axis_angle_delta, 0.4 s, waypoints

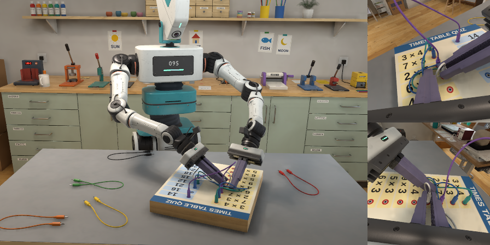R 702 52 79, 57 61 -54, 73 -68 0, 10. L 732 79 67, 53 -58 -62, -74 -68 0, 0. Base. Camera 1744 -385 660, -92 25 -30, 26 97 1

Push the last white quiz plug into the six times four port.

right position: -0.2 -0.2 -2.2; rotation: -0.60 0.80 -0.03 0.5; gripper: 0.0
left position: 0.0 0.1 -0.2; rotation: 0.75 0.66 0.00 0.2
base: 0.0 0.0 0.0
